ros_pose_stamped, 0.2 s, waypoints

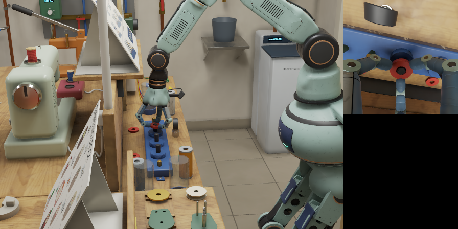R 518 -63 31, 8 -1 -100, 31 95 1, 34, tips 0 -25 132, 22 13 132, -21 12 132. Base. Camera 603 1614 747, -8 -93 -37, -100 9 -2
pose: {position: {x: 0.5176, y: -0.0631, z: 0.0314}, orientation: {x: 0.159, y: 0.987, z: 0.000, w: 0.039}}
gripper: {position: 0.0340}
thumb: {thumb_x: 0.0000, thumb_y: -0.0250, thumb_z: 0.1323}
index: {index_x: 0.0224, index_y: 0.0126, index_z: 0.1322}
middle: {middle_x: -0.0211, middle_y: 0.0121, middle_z: 0.1320}
base: {forward: 0.0000, left: 0.0000, turn_left: 0.000}

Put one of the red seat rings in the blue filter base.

pose: {position: {x: 0.5162, y: -0.0633, z: 0.0254}, orientation: {x: 0.159, y: 0.987, z: 0.000, w: 0.039}}
gripper: {position: 0.0188}
thumb: {thumb_x: 0.0000, thumb_y: -0.0228, thumb_z: 0.1314}
index: {index_x: 0.0191, index_y: 0.0105, index_z: 0.1309}
middle: {middle_x: -0.0177, middle_y: 0.0101, middle_z: 0.1310}
base: {forward: -0.0001, left: 0.0001, turn_left: 0.000}
